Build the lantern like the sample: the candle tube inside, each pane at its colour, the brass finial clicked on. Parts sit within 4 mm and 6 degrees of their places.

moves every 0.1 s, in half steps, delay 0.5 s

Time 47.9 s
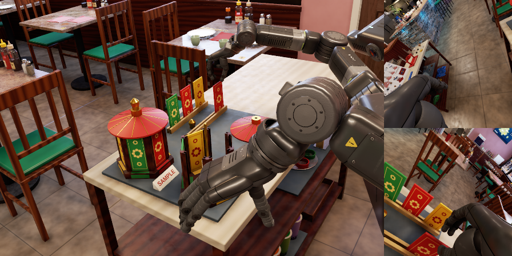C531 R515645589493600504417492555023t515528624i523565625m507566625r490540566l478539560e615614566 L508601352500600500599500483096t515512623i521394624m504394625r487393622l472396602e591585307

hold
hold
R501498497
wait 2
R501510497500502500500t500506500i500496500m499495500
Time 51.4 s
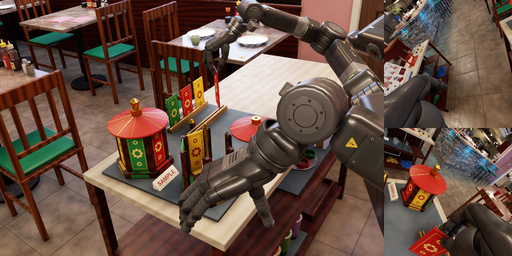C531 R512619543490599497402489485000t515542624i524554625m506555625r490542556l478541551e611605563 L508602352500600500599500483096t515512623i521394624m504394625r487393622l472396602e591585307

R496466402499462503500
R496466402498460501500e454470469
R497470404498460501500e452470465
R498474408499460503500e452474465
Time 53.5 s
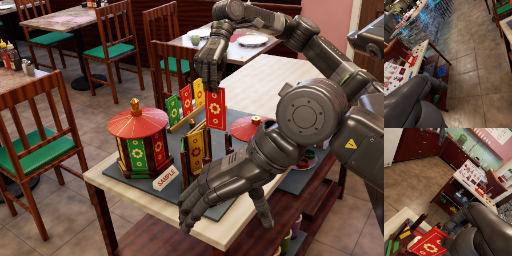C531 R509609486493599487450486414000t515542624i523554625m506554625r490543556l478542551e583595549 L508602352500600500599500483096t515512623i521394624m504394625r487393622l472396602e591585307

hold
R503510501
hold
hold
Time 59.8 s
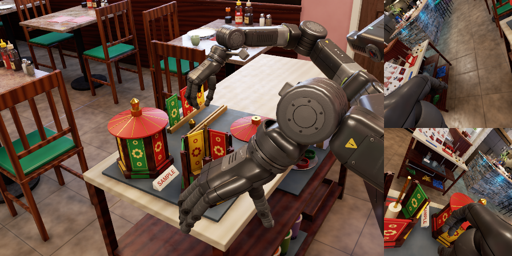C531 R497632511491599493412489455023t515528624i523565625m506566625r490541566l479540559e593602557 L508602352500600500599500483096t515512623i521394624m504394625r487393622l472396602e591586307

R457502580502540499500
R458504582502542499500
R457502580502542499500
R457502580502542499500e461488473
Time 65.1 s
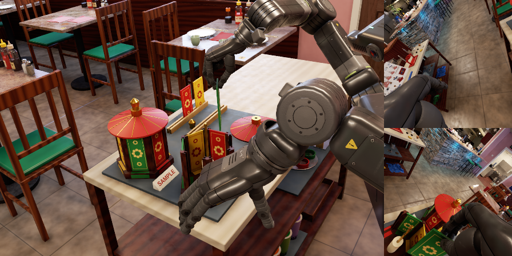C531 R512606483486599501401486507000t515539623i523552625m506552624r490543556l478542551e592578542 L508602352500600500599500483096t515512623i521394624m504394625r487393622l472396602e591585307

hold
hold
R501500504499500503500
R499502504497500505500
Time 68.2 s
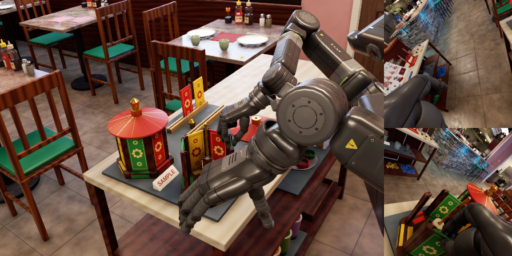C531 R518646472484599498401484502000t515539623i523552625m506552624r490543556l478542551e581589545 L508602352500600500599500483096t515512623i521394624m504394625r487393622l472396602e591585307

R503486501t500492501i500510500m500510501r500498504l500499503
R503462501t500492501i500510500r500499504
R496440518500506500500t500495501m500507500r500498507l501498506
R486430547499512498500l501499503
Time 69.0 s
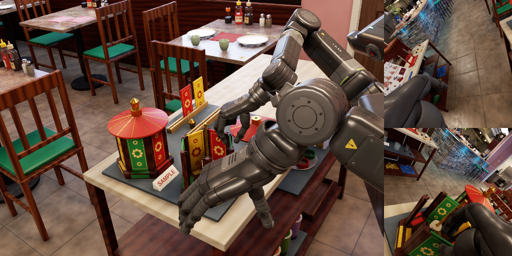C531 R518643472484599499401484502017t515530624i523562625m506563625r490542559l478541553e582589545 L508602352500600500599500483096t515512623i521394624m504394625r487393622l472396602e591585307

R463508614501516497500r500500501l501500501e528536533
R461512615501516497500e524534528
R461510615500516500500e522528522
R463508614500516500500l500499501
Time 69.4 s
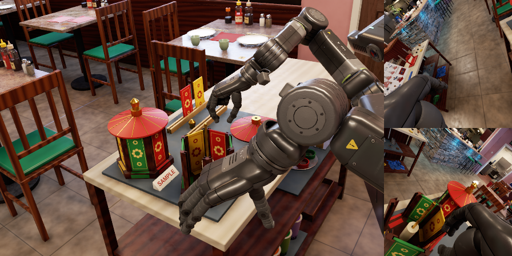C531 R514633484486599499402486511021t515529624i523565625m506565625r490541564l478540557e589589549 L508602351500600500599500483096t515512623i521394624m504394625r487393622l472396602e591586307

R464508612499516498500
R463508614501516497500
R460510613501516497500
R462508612502516499500e497510503
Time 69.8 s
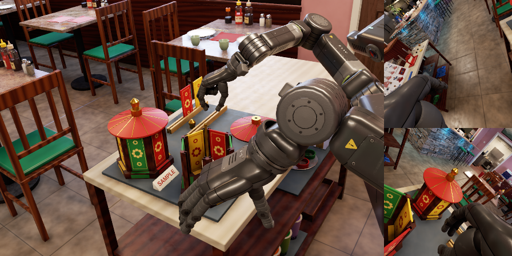C531 R506635509488599501404488523021t515529624i523565625m506565625r490541565l479540559e595596555 L508602352500600500599500483096t515512623i521394624m504394625r487393622l472396602e591586307

R464508612500516500500e491504499
R462508612500516500500
R464510612501514497500
R462508612501516497500
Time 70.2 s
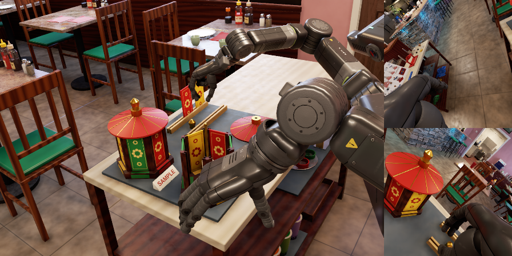C531 R498636532489599502406489533021t515529624i523565625m506565625r490541566l479539560e597601558 L508602352500600500599500483096t515512623i521394624m504394625r487393622l472396602e591586307

R463508610502516499500
R463510603500514500500
R471516588502512499500e460508482
R477520569502510499500e464508482
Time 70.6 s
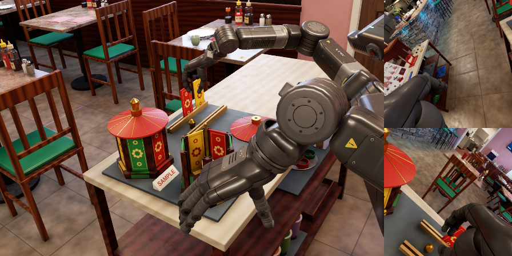C531 R491639554491600503410491543021t515529624i523565625m506565625r490541566l479539560e595602558 L508602352500600500599500483096t515512623i521394624m504394625r487393622l472396602e591585307

R486518545
R494508521501504502500
hold
hold
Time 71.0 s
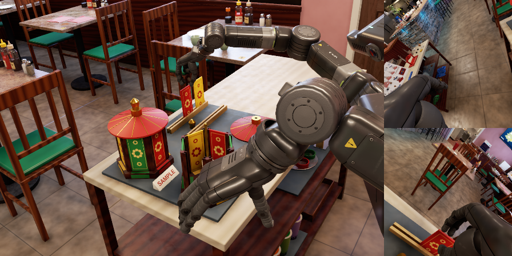C531 R484641575493600503415492552021t515529624i523565625m506565625r490541566l479539560e588605556 L508602352500600500599500483096t515512623i521394624m504394625r487393622l472396602e591585307

R502498499500500500500
hold
hold
hold
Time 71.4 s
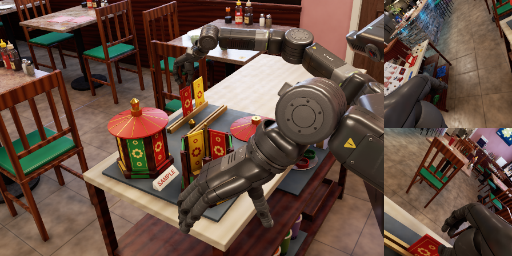C531 R482644583493600504417492555021t515529624i523565625m506565625r490541566l479539560e582606553 L508602352500600500599500483096t515512623i521394624m504394625r487393622l472396602e591586307

hold
R503496497
R503496497
hold
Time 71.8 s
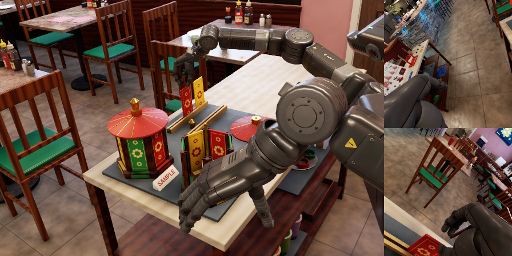C531 R482644583493600504417492555021t515529624i523565625m506565625r490541566l479539560e582606553 L508602352500600500599500483096t515512623i521394624m504394625r487393622l472396602e591586307

R502496499
hold
hold
R504510499t500505500i501495500m500495500
R504524499500502500500
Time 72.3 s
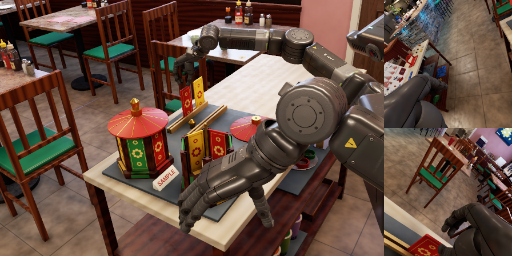C531 R482644583493600504417492555021t515529624i523565625m506565625r490541566l479539560e583606554 L508602352500600500599500483096t515512623i521394624m504394625r487393622l472396602e591586307

R504534499t500505500i500495500m500495500
R502532499t500504500i500495500m500495500
R502520499t500504500i500495500m500495500
Rt500504500i500494500m500495500
Rt500505500i500494500m500495500
Rt500505500i500495500m500495500
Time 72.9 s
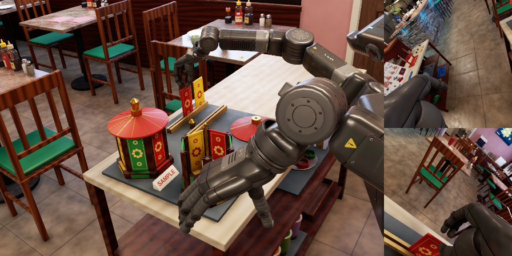C531 R482646582493600504417492555014t515532624i524561625m506561625r490541566l479539560e583607554 L508602352500600500599500483096t515512623i521394624m504394625r487393622l472396602e591586307

Rt502517493i498492496m499493496r500500499l500501499
R502494499t505534481i495484491m499485490r500500497l501500497
R502474499t508545469i494478487m498479485l501500497
R503450495500498500500t508543472r500500497l501500497
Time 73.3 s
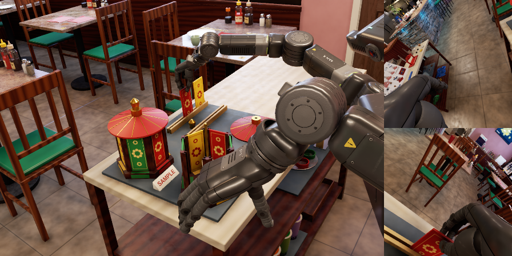C531 R482651583493600504417492556004t515537624i524555626m506556625r490541566l479539560e583609555 L508602352500600500599500483096t515512623i521394624m504394625r487393622l472396602e591586307

R505432477500492500500i496476487r500500497l500500497
R507430453500484500500e513470495
R510432425501474502500i495477487r499500497l500501498e520472502
R512438405501466502500e522474503
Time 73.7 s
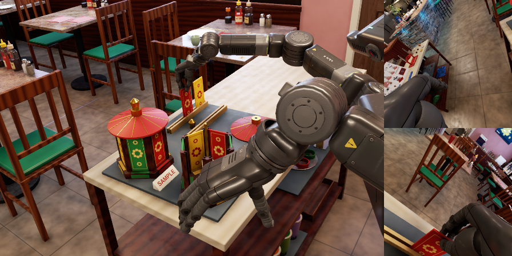C531 R482651582494600504417492556000t514539624i523553625m504553625r490541564l479539558e583609555 L508602352500600500599500483096t515512623i521394624m504394625r487393622l472396602e591586307

R513442396499462503500r500501497l500501498e518478502
R511440391498460501500
R514442392498460501500
R513442390498458501500t507542473i494477488r500501499l500501499
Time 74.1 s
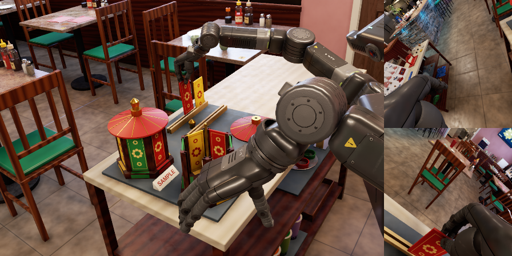C531 R482640578493600504415492551000t515540623i523553625m506553625r491540561l479539555e584605554 L508602352500600500599500483096t515512623i521394624m504394625r487393622l472396602e591585307

R513444390499460503500
R511444391499460503500e491478486
R511444391501460502500r499501499l500501499e487474481
R514442392500460500500e484476478
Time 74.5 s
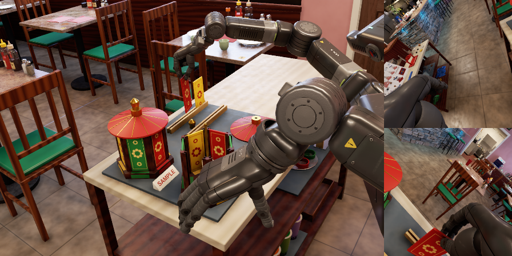C531 R484629559491600502405491530000t515540623i524553625m506553625r490541557l479540552e588600554 L508602352500600500599500483096t515512623i521394624m504394625r487393622l472396602e591586307

R514444392498460501500e479478475
R512444392498460501500e476480472
R512450392499460503500e473478469
R513456388499460503500e469480466
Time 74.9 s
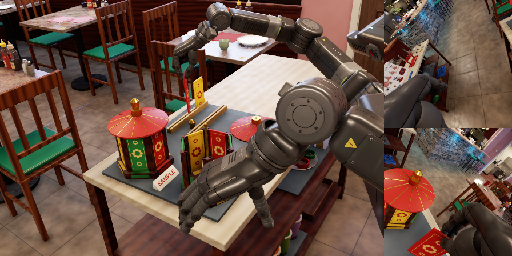C531 R485619538490599499401490503000t515540623i524553625m506553625r490542557l478541551e587597553 L508602352500600500599500483096t515512623i521394624m504394625r487393622l472396602e591585307

R514464385499460503500e467482465
R513472382498460501500e464486462
R513482382498460501500e461490460
R514490379498460501500e461494458
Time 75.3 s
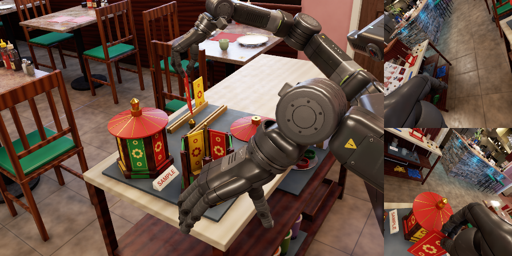C531 R487609519490599497403489480000t515540623i524553625m506553625r490543556l478542551e583592548 L508602352500600500599500483096t515512623i521394624m504394625r487393622l472396602e591585307

R514498381499460503500e458498457
R514502385499460503500e457502455
R511514397499460503500e456510458
R511526409498460501500e458518464
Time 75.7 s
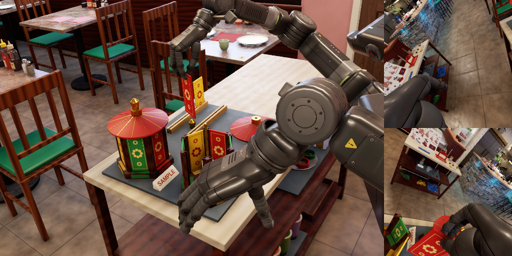C531 R489601494490599494413488452000t515540623i524553625m506553625r490543556l478542551e577589541 L508601352500600500599500483096t515512623i521394624m504394625r487393622l472396602e591585307

R509538440498466501500e468524479
R505540466498474501500
R504530488498486501500
R504512499498494501500
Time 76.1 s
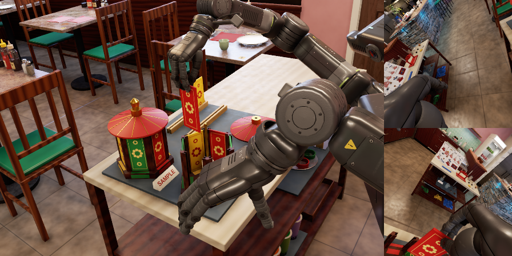C531 R491600470491599491430487430000t515540623i524553625m506553625r490543556l478542551e569588533 L508602352500600500599500483096t515512623i521394624m504394625r487393622l472396602e591586307

R503498503
hold
hold
hold
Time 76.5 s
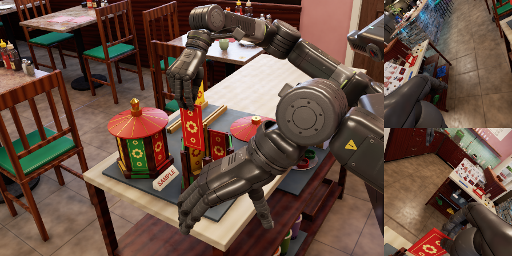C531 R492607456493599489448487416000t515540623i524553625m506553625r490543556l478542551e562592528 L508602351500600500599500483096t515512623i521394624m504394625r487393622l472396602e591585307

hold
R501500504
R502500506
hold
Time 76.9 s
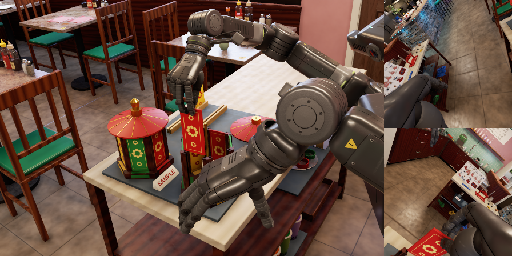C531 R492609456493599488450486414000t515540623i524553625m506553625r490543556l478542551e562593528 L508602352500600500599500483096t515512623i521394624m504394625r487393622l472396602e591585307

hold
hold
hold
R503500503499502503500
R503504503
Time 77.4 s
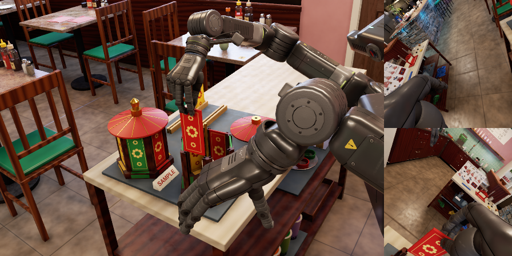C531 R492609456493599488450486415000t515540623i524553625m506553625r490543556l478542551e562594528 L508602352500600500599500483096t515512623i521394624m504394625r487393622l472396602e591585307

R503508503
R503512503
R503516503t506541474i494477487
R503512503
hold
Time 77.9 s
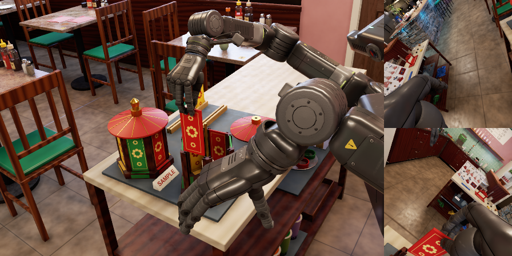C531 R492609456492599487450485415000t515540623i524553625m506553625r490543556l478542551e562594529 L508602351500600500599500483096t515512623i521394624m504394625r487393622l472396602e591585307

R503498501
hold
hold
hold
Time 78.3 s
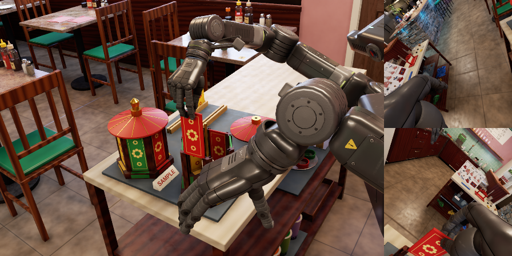C531 R492612457492599487450485415000t515540623i523553625m506553625r490543556l478542551e562595530 L508602352500600500599500483096t515512623i521394624m504394625r487393622l472396602e591585307

R503530501
R503564501500498500500
R503594501e500540525
R501600502e500540523
R503604501e501542523
R503600501e498546520
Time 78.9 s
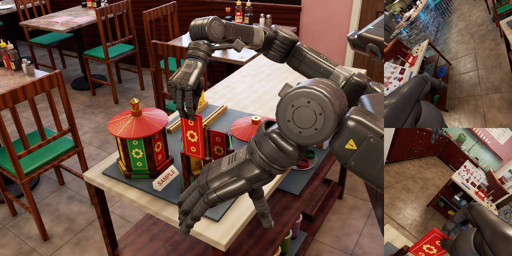C531 R492613457492599487449485415000t515540623i523553625m506553625r490543556l478542551e562596530 L508602352500600500599500483096t515512623i521394624m504394625r487393622l472396602e591585307

R503578503e498534513
R503552503
R503524503
R503508501
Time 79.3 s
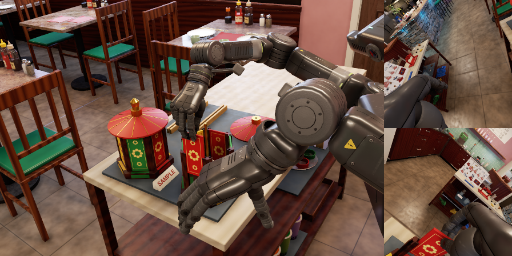C531 R492631456492599487450485415000t515540623i523553625m506553625r490543556l478542551e562602534 L508602352500600500599500483096t515512623i521394624m504394625r487393622l472396602e591585307

hold
hold
hold
hold
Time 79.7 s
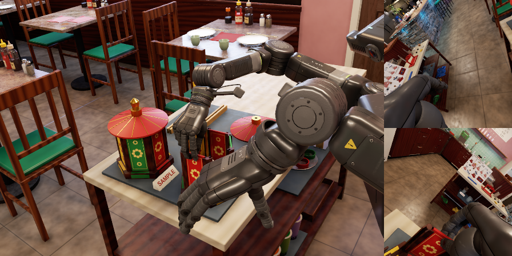C531 R492645457492599487450485415000t515540623i523553625m506553625r490543556l478542551e562609537 L508602352500600500599500483096t515512623i521394624m504394625r487393622l472396602e591586307

R503496501
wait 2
R503496501t502523490i497488495m499488494
Rt500499500i500499500m500499500
R503496501i500501500m500501500
R503496501t500499500i501501500m500502500
Rt500500499i500502499m500502499
